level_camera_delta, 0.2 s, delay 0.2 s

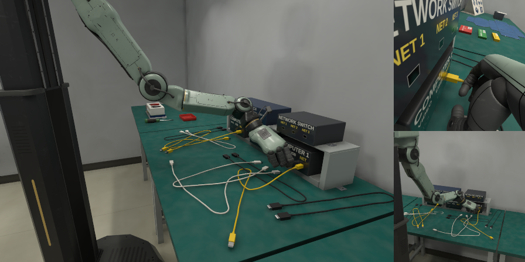R 312 372 748, 41 91 5, 24 -6 -97, 9, tips 23 36 129, 24 77 131, 8 52 89, -13 48 79. Base. Camera 1211, -1 30 95, 100 2 0

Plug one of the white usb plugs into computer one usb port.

R460486491503500501503t499498500i499502500m500500500r500500500 B500500500
